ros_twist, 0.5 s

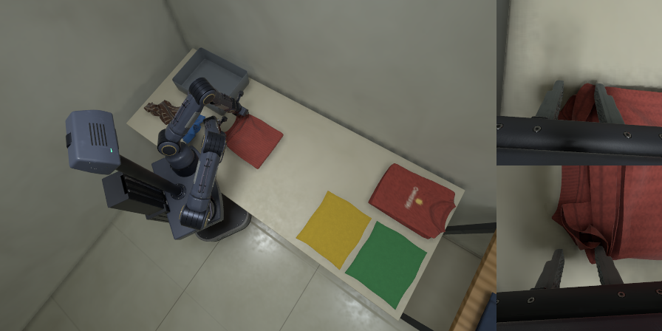R 289 246 34, -1 2 -100, 51 -86 -2, 40. L 505 363 36, 35 23 -91, 51 -86 -2, 40. Base. Camera 363 -446 1341, 1 33 -94, 91 -40 -13

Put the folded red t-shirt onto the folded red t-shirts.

right_twist: {linear: {x: -0.017, y: 0.028, z: 0.056}, angular: {x: 0.07, y: 0.05, z: 0.00}}
right_gripper: {position: 0.040}
left_twist: {linear: {x: -0.016, y: 0.028, z: 0.057}, angular: {x: 0.07, y: 0.04, z: 0.00}}
left_gripper: {position: 0.040}
cmd_vel: {linear: {x: 0.000, y: 0.000}, angular: {z: 0.000}}
